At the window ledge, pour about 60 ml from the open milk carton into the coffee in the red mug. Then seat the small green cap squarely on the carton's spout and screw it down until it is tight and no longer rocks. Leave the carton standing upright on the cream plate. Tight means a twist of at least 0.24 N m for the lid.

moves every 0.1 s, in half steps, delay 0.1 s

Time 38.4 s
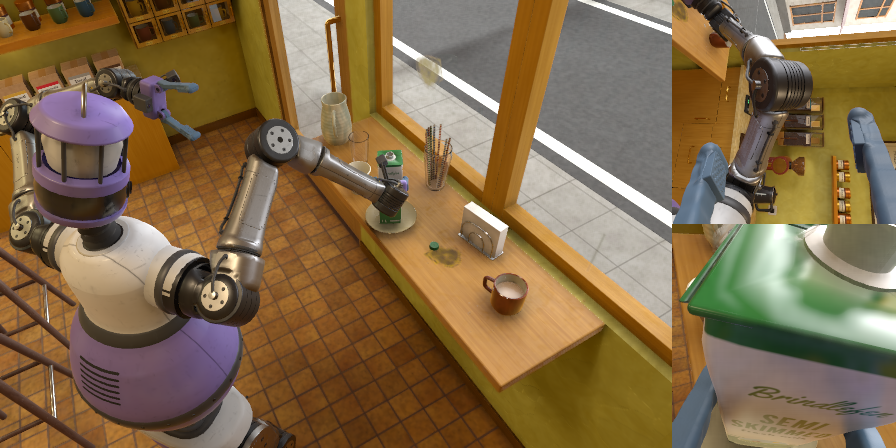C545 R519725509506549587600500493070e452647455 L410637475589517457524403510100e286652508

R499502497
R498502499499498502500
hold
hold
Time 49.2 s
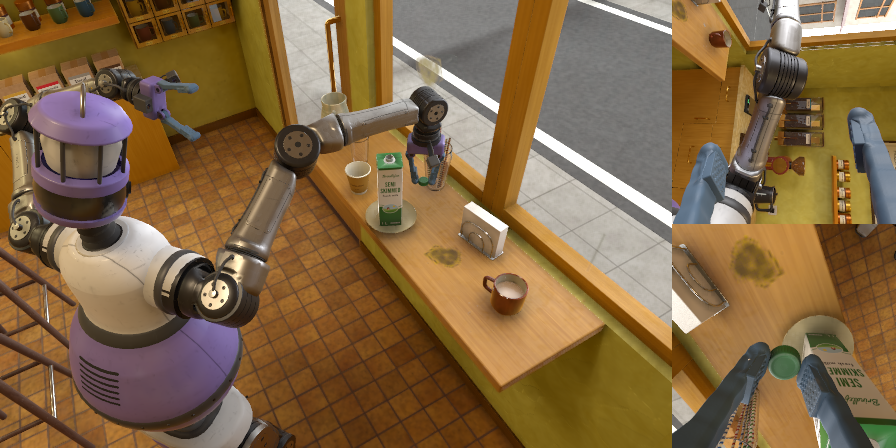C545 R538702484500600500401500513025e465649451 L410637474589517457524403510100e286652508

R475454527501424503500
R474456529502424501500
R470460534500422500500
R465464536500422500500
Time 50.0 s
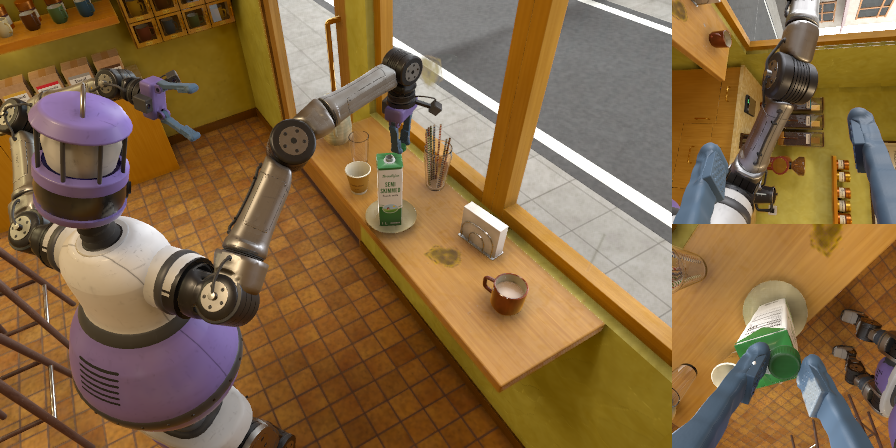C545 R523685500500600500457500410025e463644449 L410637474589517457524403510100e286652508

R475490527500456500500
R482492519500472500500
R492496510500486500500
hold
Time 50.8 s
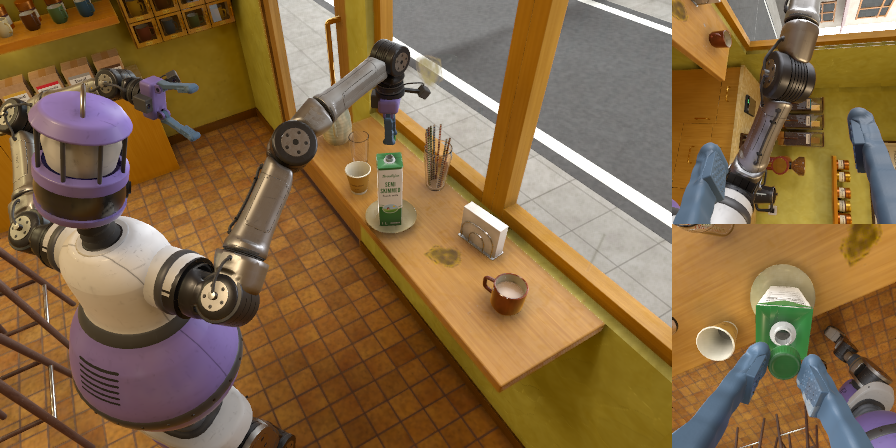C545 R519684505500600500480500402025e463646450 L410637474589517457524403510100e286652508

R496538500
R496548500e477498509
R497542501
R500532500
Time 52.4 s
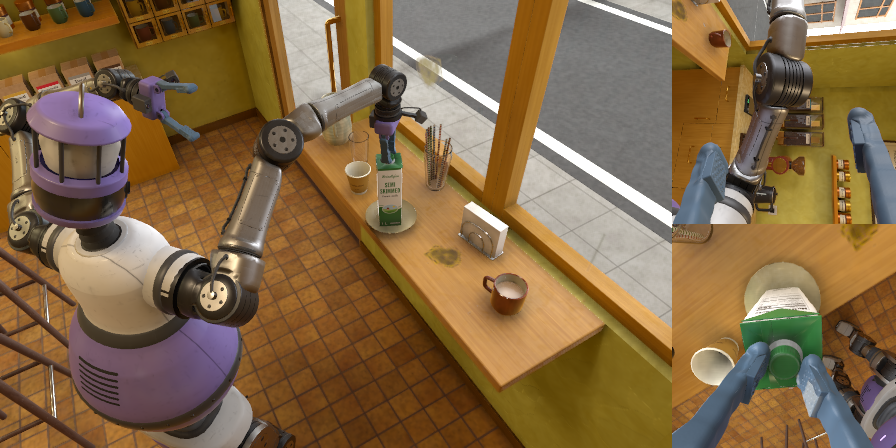C545 R517698505500600500451500413025e456647454 L410637474589517457523403510100e286652508

R501518503499594502500
R502518501499594502500
R502518501499594502500
R502516501500594500500
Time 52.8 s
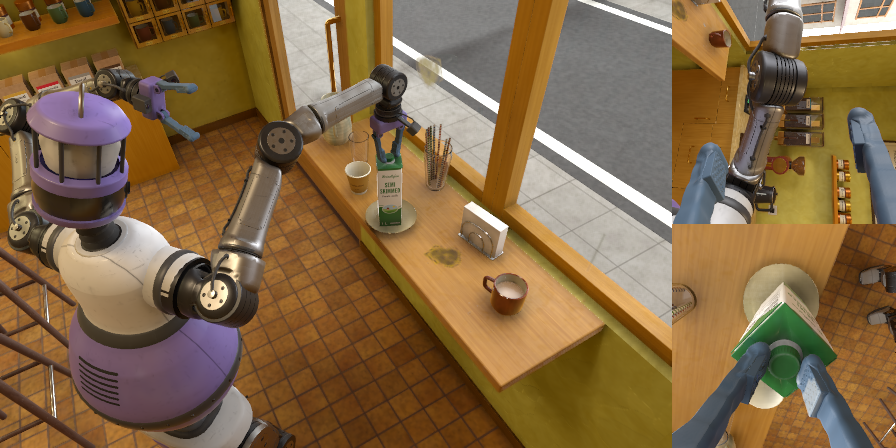C545 R517698505500600500409500458025e456649455 L410637474589517457524403510100e286652508

R502516501500594500500
R502518501499594502500
R502518501499596502500
R502518501499596502500
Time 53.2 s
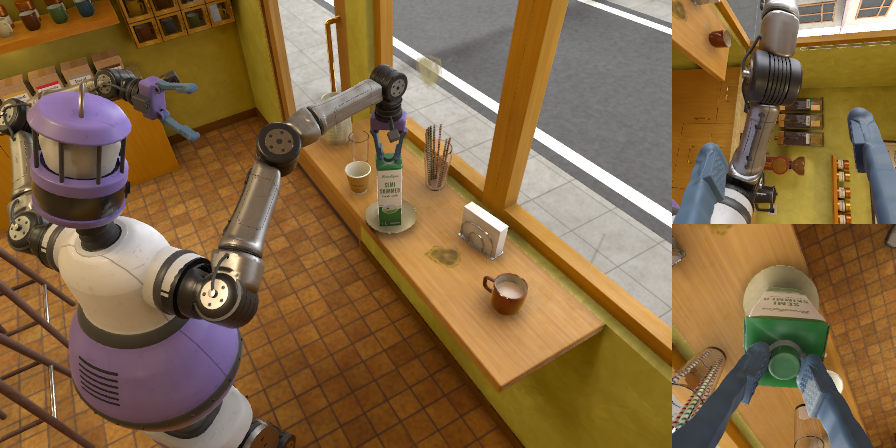C545 R518699505500600501407500537025e455651456 L410637474589517457524403510100e286652508

R500518500499594502500
R500516500497594501500
R500518500497596501500
R500518500499594502500
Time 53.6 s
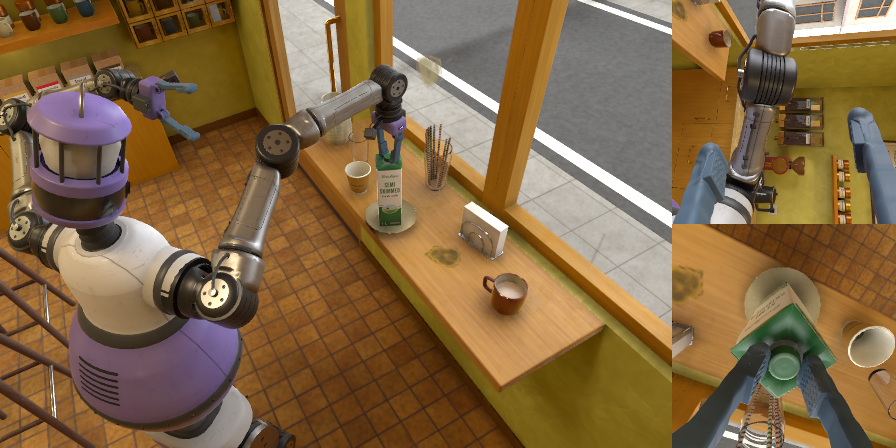C545 R518699505500600501455500589025e454653457 L410637474589517457524403510100e286652508

R500518500499594502500
R500518500499596502500
R500518500499596502500
R500518500499594504500
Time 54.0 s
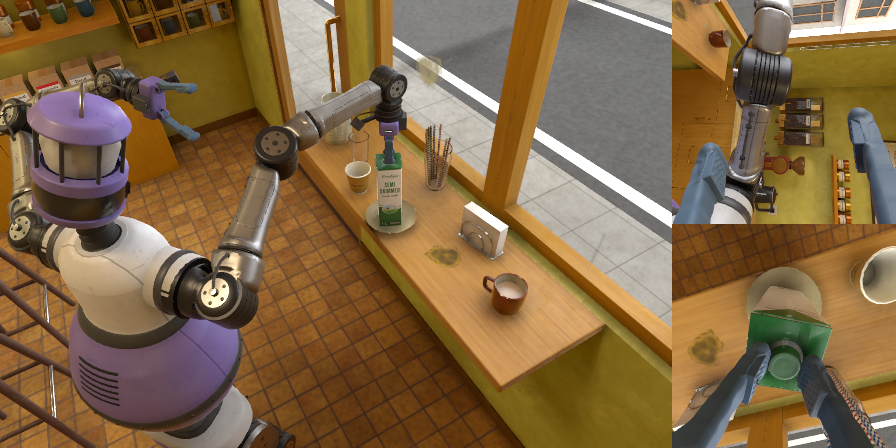C545 R518699505501600501516499599025e454654458 L410637474589517457524403510100e286652508

R500518500499594504500
R499518502499594502500
R499518502499594502500
R499518502499590504500
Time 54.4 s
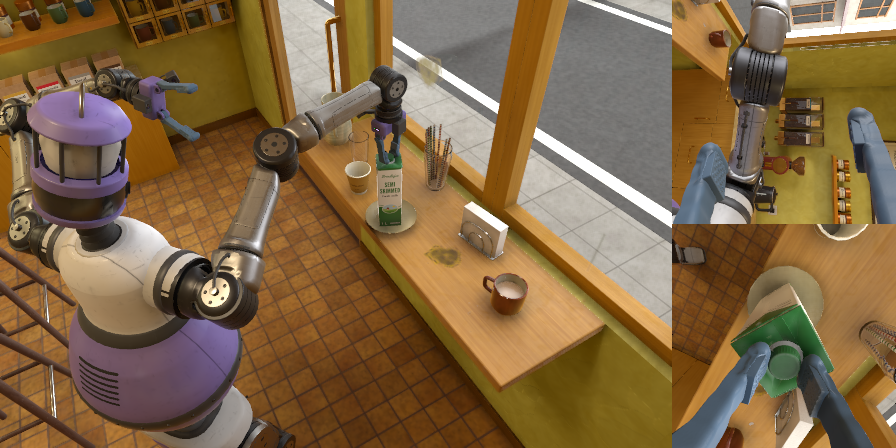C545 R518699505501600501577499564025e453656458 L410637474589517457524403510100e286652508

R499518502499584504500
R499518502499570502500
R499518502499554502500
R499518502499540502500
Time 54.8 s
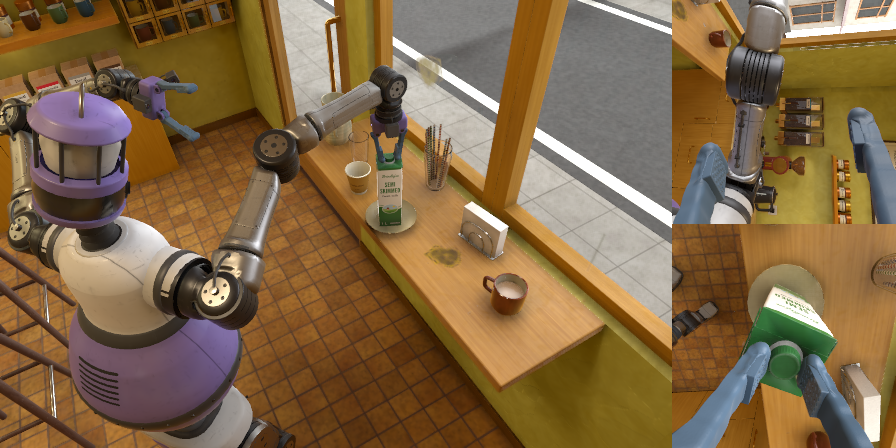C545 R518699505501600500600499507025e453658459 L410637474589517457524403510100e286652508

R499518502499530502500
R499518502499522502500
R499518502499516502500
R499518502499512502500
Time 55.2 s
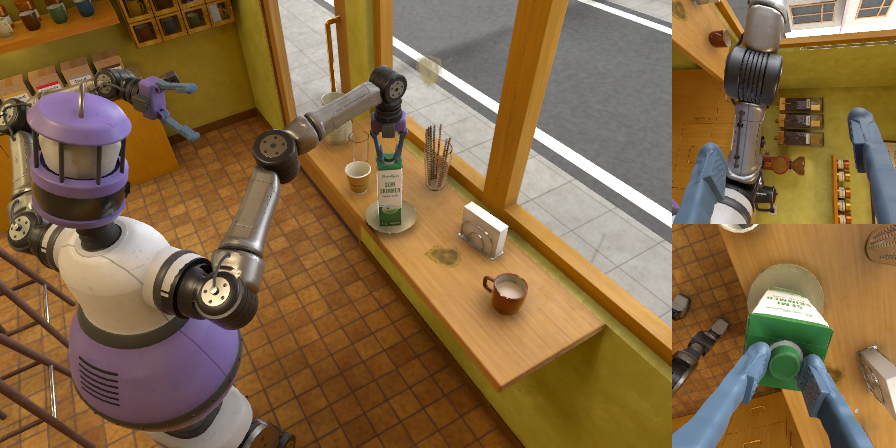C545 R518699505501600500600499491025e453658459 L410637474589517457524403510100e286652508

R499518502499510502500
R499518502499508502500
R499520502499508502500
R499518502499508502500
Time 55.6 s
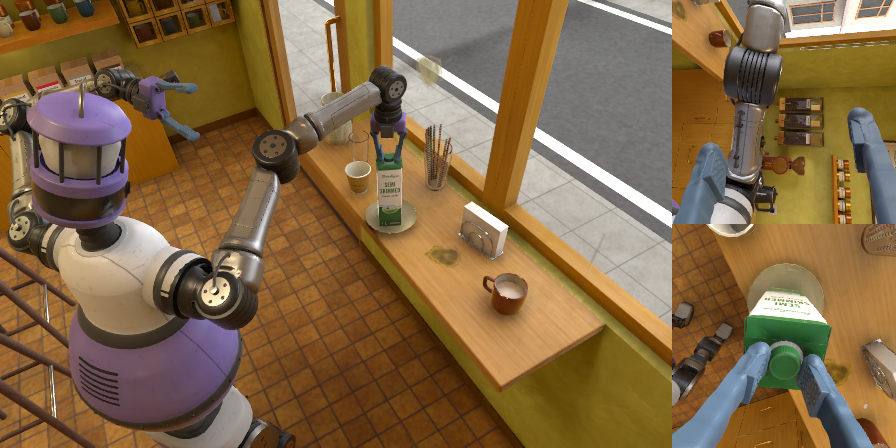C545 R518699505501600501599499483025e453658459 L410637474589517457524403510100e286652508

R499518502499508504500
R501518503499508504500
R499520502499508502500
R499520502499508502500
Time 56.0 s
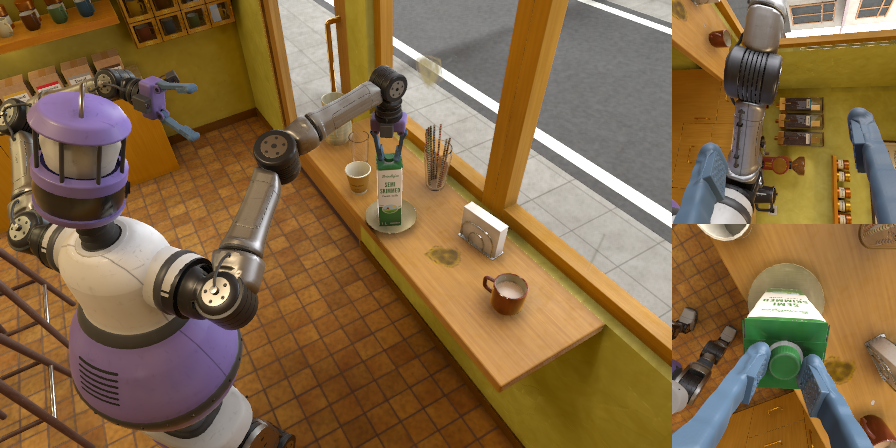C545 R518699505500600500598500478025e453658459 L410637474589517457524403510100e286652508

R499518502499510502500
R501520503499510502500
R501520503499508502500
R501520503499508502500
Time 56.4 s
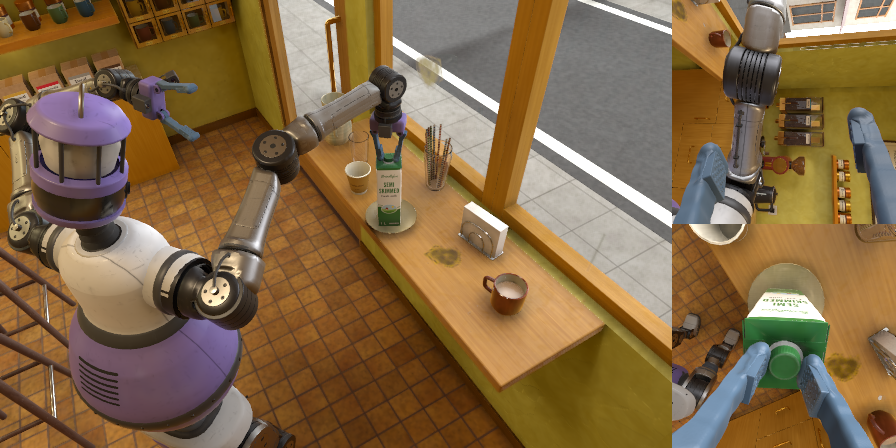C545 R517699504501600500596499472025e453658459 L410637474589517457523403510100e286652508

R501520503499510502500
R501520503499510502500
R501520503499510502500
R501520503499508502500
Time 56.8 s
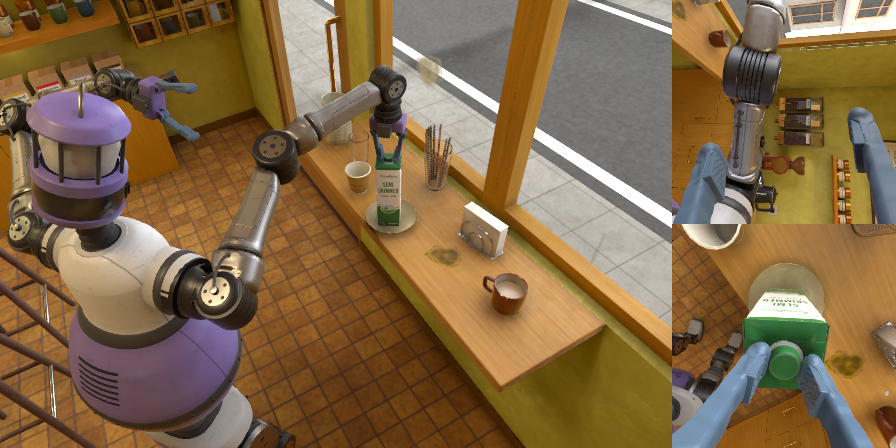C545 R517699505501600500594500465025e453658459 L410637474589517457523403510100e286652508

R501520503499508502500
R501520503499510502500
R502520501499510502500
hold
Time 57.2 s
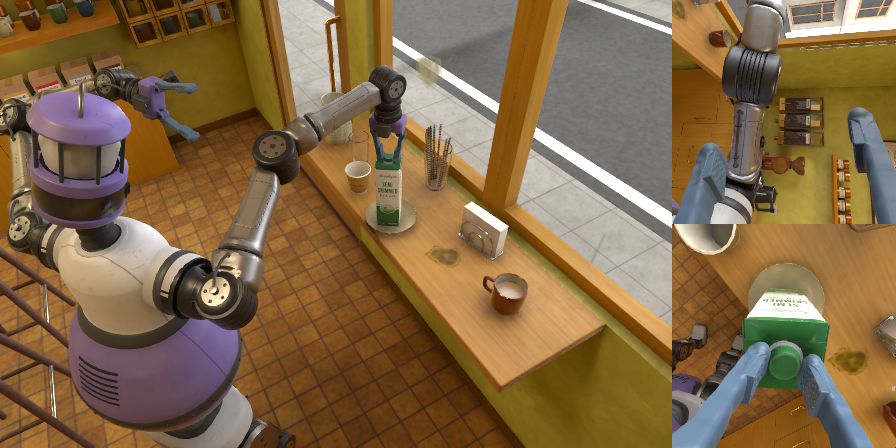C545 R517699505501600501592500460025e453658459 L410637474589517457523403510100e286652508

hold
hold
Re500498500
Re502482494
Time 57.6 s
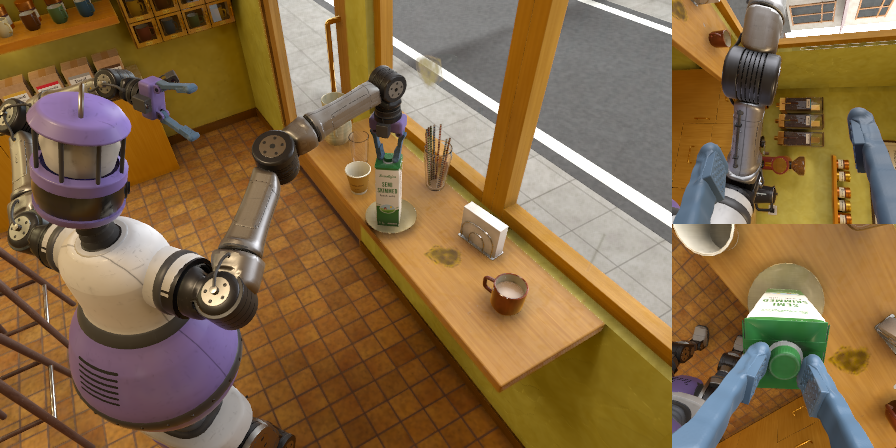C545 R517699505501600501591500460025e453658459 L410637474589517457523403510100e286652508

Re504476491
Re505480491
Re507482492
Re507482492
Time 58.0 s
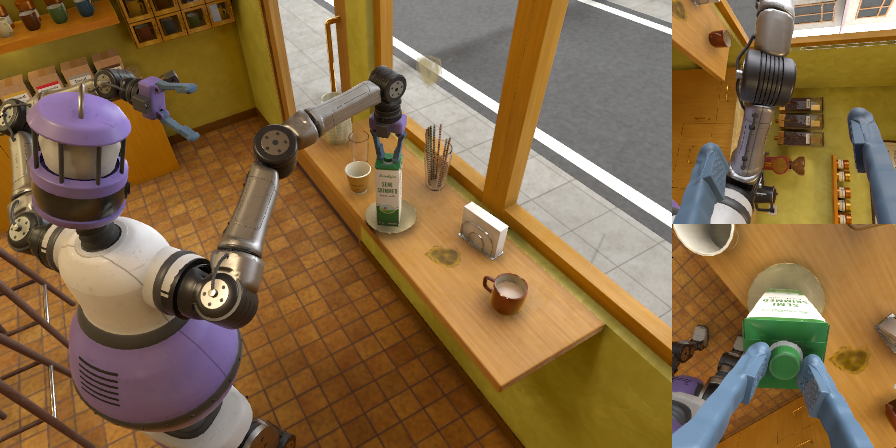C545 R517699505501600501591500460025e454652456 L410637474589517457523403510100e286652508

R501514503 L506508507504500500500
R501506503 L508520514508500501500
R501492503 L511536521515500499500
R497474501499498502500 L514550531524500498500
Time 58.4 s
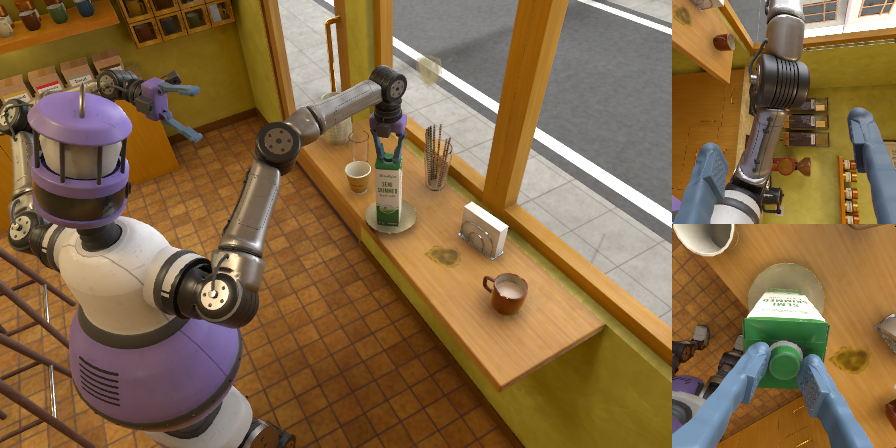C545 R518699505500600500591500459025e455650455 L411641477589520458523403503100e286654509

R487464499500494500500 L514564535530500499500
R473466498502488501500 L514570537533500498500
R462478498500484500500 L515574540535500498500e506512507
R457486501500480500500e460478500 L516576542536498501500e507510505
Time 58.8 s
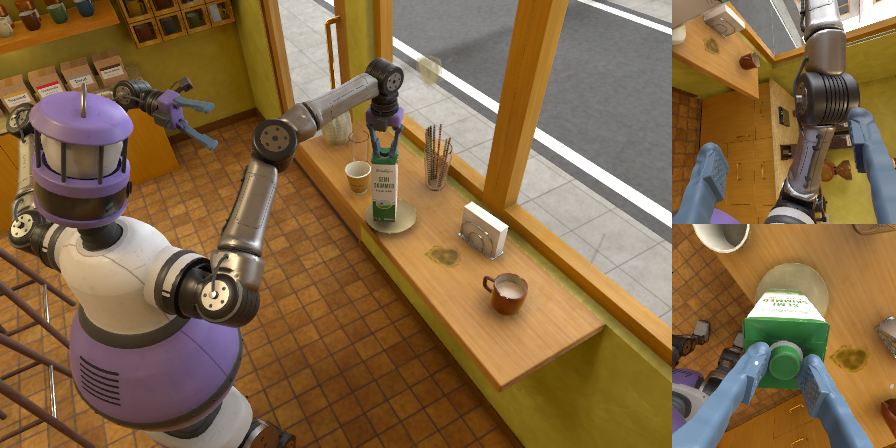C545 R513694505499600500594501467025e450647455 L415656486589528464522405479100e288658511

R455490500500478500500e458478499 L519572541537498499500e510512508
R453492499499478502500e455484500 L522572538535500498500e514512508
R454494497499478502500e457488501 L525568535535500498500
R458496499500480500500e460488498 L531564531535498498500
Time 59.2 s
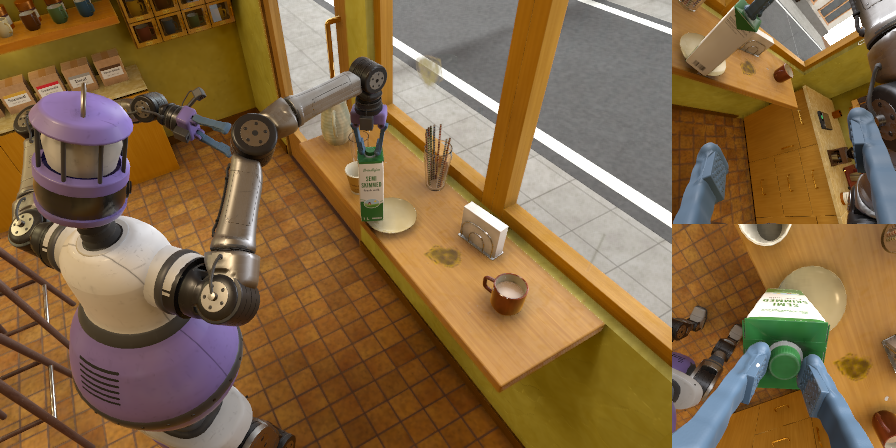C545 R503693505499600500599501484025e440643455 L420672494589536473521414453100e291661513

R464494499500482500500 L537560527537498499500
R470494499500486500500 L541556522537500499500
R477494500500490500500 L547552518534500500500
R483496500499492502500 L552548515535498498500
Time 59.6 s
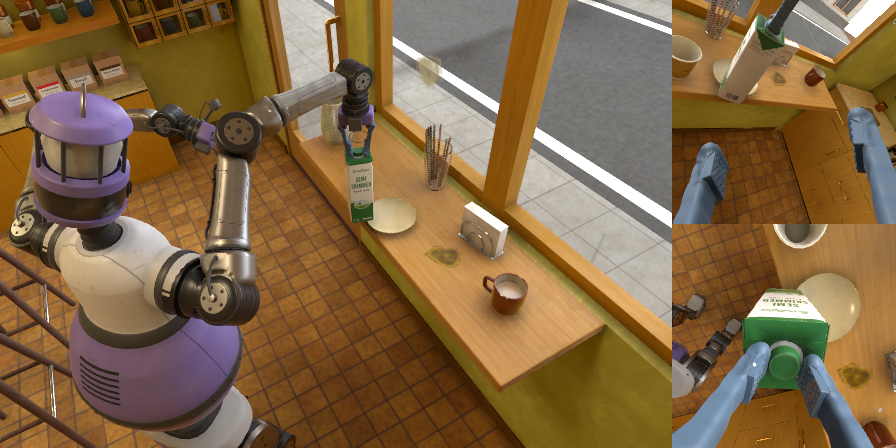C545 R496693505499600500600501495025e434642455 L430685500590541484520430432100e300659514

R490496498 L548538508530498499500
R494496498500498500500 L542526503523498500500e558434477
Re500492496 L537520503522498500500e560424467
R496494499500498500500 L537520499520500499500e556454476
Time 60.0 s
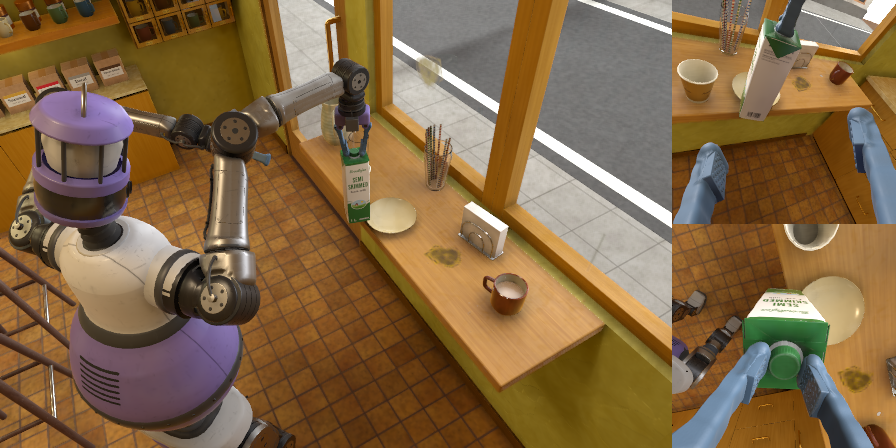C545 R494693505499600500600501497025e433641454 L440692501590543493520445419100e314646510

L542520497522500500500e543530512
L548520499523500500500e541568528
L552518503524498498500e545564521
L563522496529498496500e562556511
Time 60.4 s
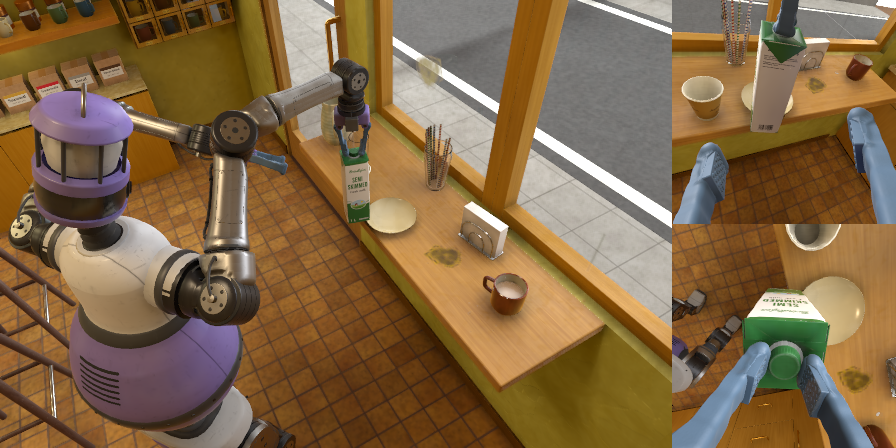C545 R494693505499600499600501498025e433641454 L451697501590544500520460411100e324654513

L576526492533500498500e577552501
L579528494535500498500e582548493
L577530499536500496500e578544487
L567526504533500498500e568538483
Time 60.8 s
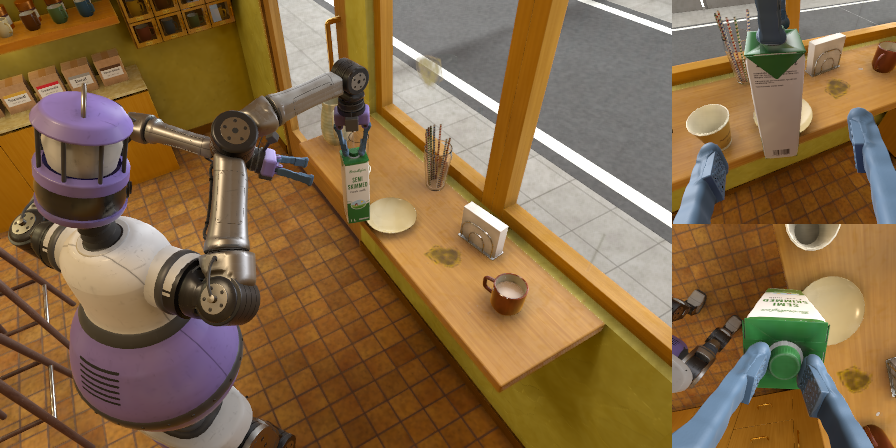C545 R494693505499600500600501498025e433641454 L468704500591540511519484403100e342664511

L555522506527498497500e556530483
L538514506520498499500e540520485
L522510504513500501500
L509504504
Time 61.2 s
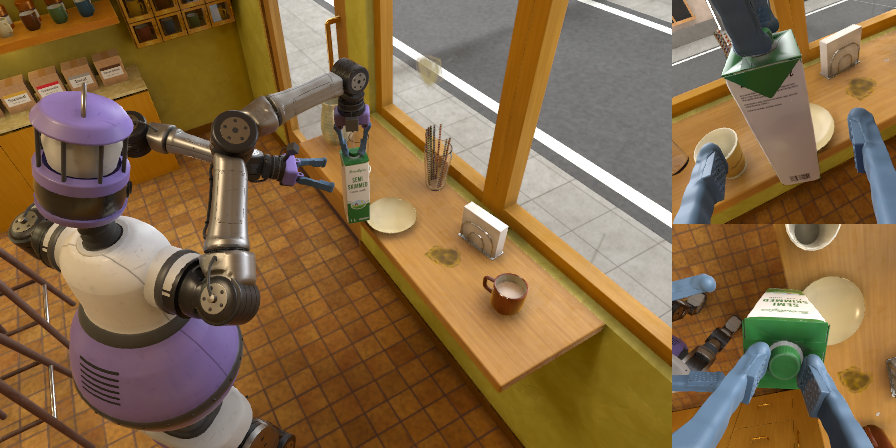C545 R494693505498600500600501498025e433641454 L477707501591538517519499402100e350668508

hold
hold
hold
hold
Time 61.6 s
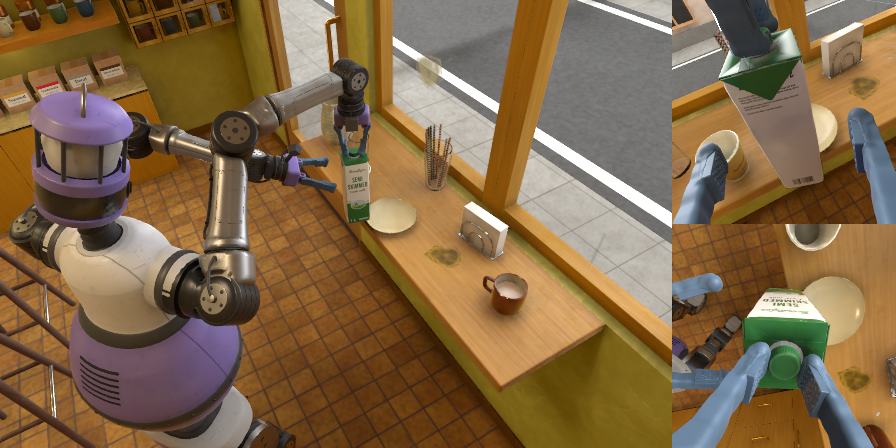C545 R494693505499600500600501498025e433641454 L478707501591538518519500402100e351669508

hold
R498494499
hold
hold
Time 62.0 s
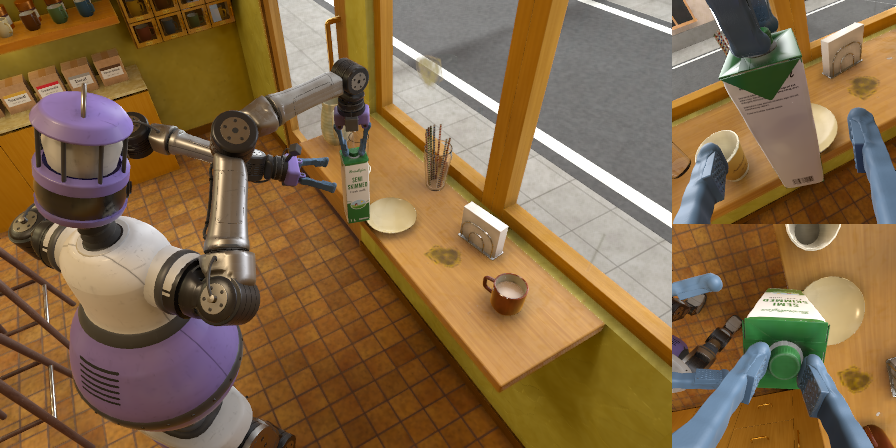C545 R494693505498600500600502498025e433641454 L478707501591538518519500402100e351669508

L501500498
L512506502
L525512507
L543520512
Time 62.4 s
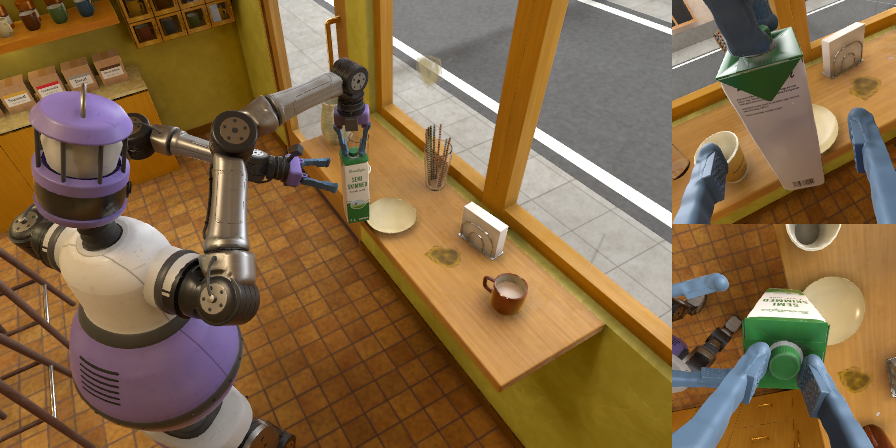C545 R494693505499600500600501498025e433641454 L481709502591538518519500402100e354670506

L554526514501502498500
L559526514
L555524512500502500500
L544518508
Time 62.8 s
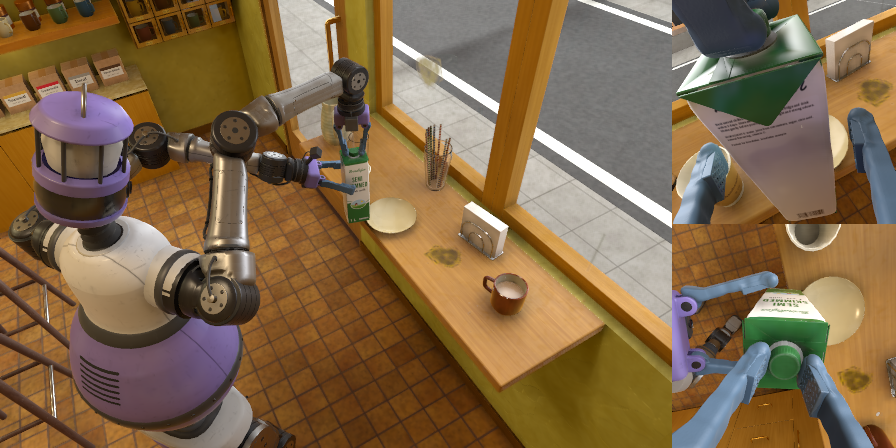C545 R494693505499600500600501498025e433641454 L494715505591537516518499402100e366673499

L531510503
L515504501
L504500501
hold
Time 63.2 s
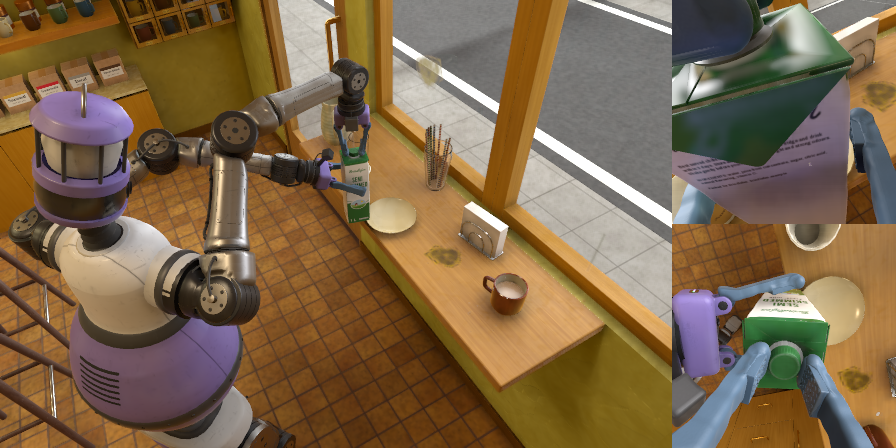C545 R494693505499600500600501498025e433641454 L498716506591537516517500402100e370674495

hold
L498498499500500500467
hold
hold
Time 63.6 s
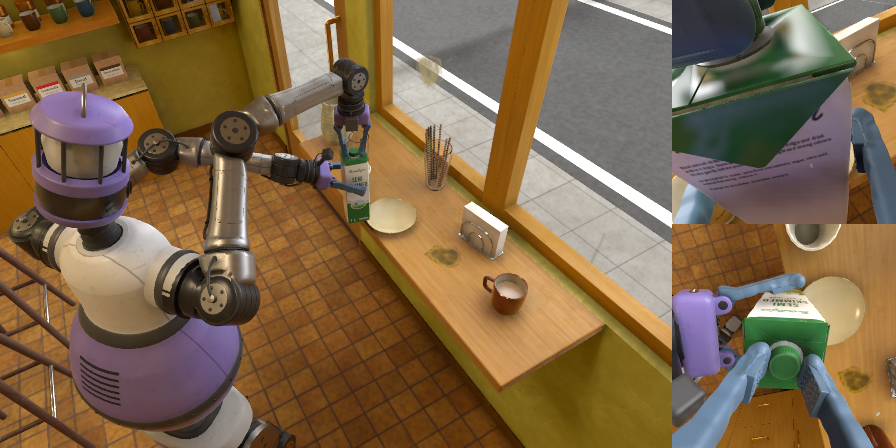C545 R494693505498600500600501498025e433641454 L498716506591537516517500402096e370674494

hold
L500500500
hold
hold
